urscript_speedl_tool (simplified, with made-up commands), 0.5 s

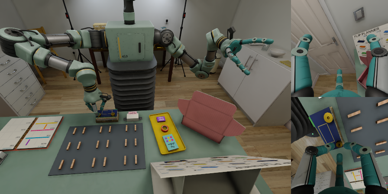R -264 540 524, 0 100 0, -71 0 -70, 29, tips 0 -22 146, 20 11 147, -19 12 147. L 441 233 534, 29 7 -96, -95 -7 -29, 142, tips 0 82 147, 71 -41 147, -71 -41 147. Base. Camera 627, 1 64 77, 100 -1 0

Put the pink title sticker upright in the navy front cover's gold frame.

right: speedl(in_tool([-0.002, -0.001, -0.078, 0.00, 0.00, 0.00]), a=5)
right: rq_move(202)
right: set_thumb([0.000, 0.000, 0.000])
right: set_index([0.000, 0.000, 0.000])
right: set_middle([0.000, 0.000, 0.000])
left: speedl(in_tool([0.000, 0.000, 0.000, 0.00, 0.00, 0.00]), a=5)
left: rq_move(0)
left: set_thumb([0.000, 0.000, 0.000])
left: set_index([0.000, 0.000, 0.000])
left: set_middle([0.000, 0.000, 0.000])
set_base([0.000, 0.000, 0.000])
